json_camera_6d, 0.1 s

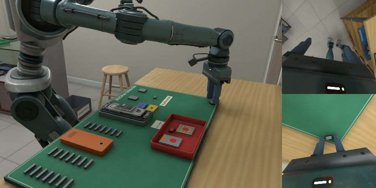R 253 14 845, -1 92 40, -21 -39 90, 32. L -79 -386 1351, -1 92 40, 33 38 -86, 110. Base. Camera 383, 1 -92 -40
{"right": {"position": [0.253, 0.014, 0.845], "rotation": [-0.979, 0.074, -0.191, -0.205, -0.391, 0.897], "gripper": 0.032}, "left": {"position": [-0.079, -0.386, 1.351], "rotation": [0.943, -0.125, 0.308, 0.332, 0.379, -0.864], "gripper": 0.110}, "base": [0.000, 0.000, 0.000]}

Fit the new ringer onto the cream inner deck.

{"right": {"position": [0.253, 0.020, 0.847], "rotation": [-0.979, 0.073, -0.191, -0.205, -0.391, 0.897], "gripper": 0.032}, "left": {"position": [-0.079, -0.386, 1.351], "rotation": [0.943, -0.125, 0.308, 0.332, 0.379, -0.864], "gripper": 0.110}, "base": [0.000, 0.000, 0.000]}
